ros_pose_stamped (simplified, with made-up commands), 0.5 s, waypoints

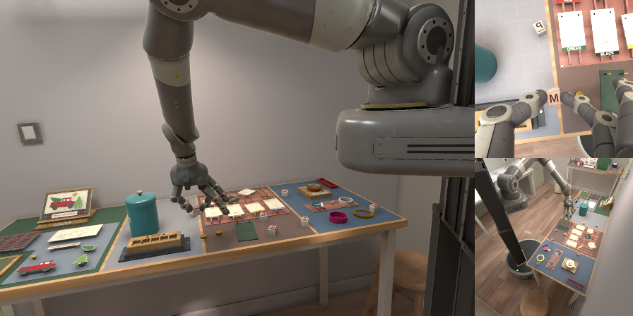R 601 -125 107, 13 -32 -94, -92 -40 1, 19, tips 0 -22 175, 30 99 175, 0 20 177, -30 99 175. Base. Camera 159 572 433, 37 -91 -21, -93 -36 -7
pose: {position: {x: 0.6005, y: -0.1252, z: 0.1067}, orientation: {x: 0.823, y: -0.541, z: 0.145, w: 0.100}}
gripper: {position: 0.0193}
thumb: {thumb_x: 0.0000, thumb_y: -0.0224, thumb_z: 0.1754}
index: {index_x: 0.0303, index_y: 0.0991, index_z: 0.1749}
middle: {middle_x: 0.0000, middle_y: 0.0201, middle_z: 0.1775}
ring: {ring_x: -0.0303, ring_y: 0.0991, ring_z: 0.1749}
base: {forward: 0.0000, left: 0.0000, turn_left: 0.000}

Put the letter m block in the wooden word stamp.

pose: {position: {x: 0.6355, y: -0.0392, z: 0.0890}, orientation: {x: 0.813, y: -0.555, z: 0.143, w: 0.099}}
gripper: {position: 0.0043}
thumb: {thumb_x: 0.0000, thumb_y: -0.0175, thumb_z: 0.1736}
index: {index_x: 0.0303, index_y: 0.0987, index_z: 0.1751}
middle: {middle_x: 0.0000, middle_y: 0.0129, middle_z: 0.1752}
ring: {ring_x: -0.0303, ring_y: 0.0987, ring_z: 0.1751}
base: {forward: 0.0001, left: 0.0000, turn_left: 0.000}
